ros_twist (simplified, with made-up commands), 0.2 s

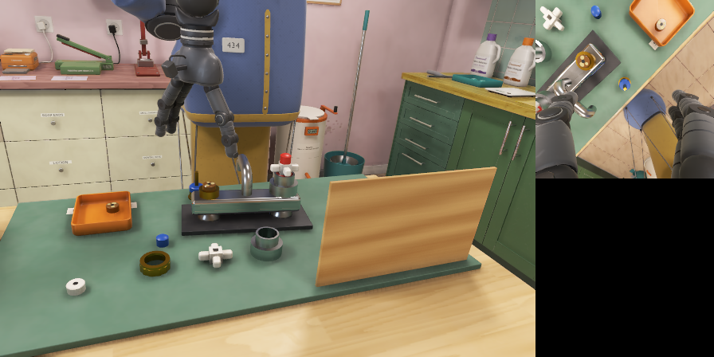R 599 -204 153, -2 -1 -100, -75 -67 2, 152, tips 0 -91 177, 15 89 179, -15 89 178. Base. Camera 1365 -271 410, -88 26 -41, 25 97 6

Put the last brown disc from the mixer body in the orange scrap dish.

twist: {linear: {x: 0.042, y: 0.006, z: 0.022}, angular: {x: 0.00, y: 0.00, z: 0.00}}
gripper: {position: 0.135}
thumb: {thumb_x: 0.000, thumb_y: 0.043, thumb_z: -0.001}
index: {index_x: 0.000, index_y: -0.042, index_z: 0.000}
middle: {middle_x: 0.000, middle_y: -0.040, middle_z: 0.000}
cmd_vel: {linear: {x: 0.000, y: 0.000}, angular: {z: 0.00}}
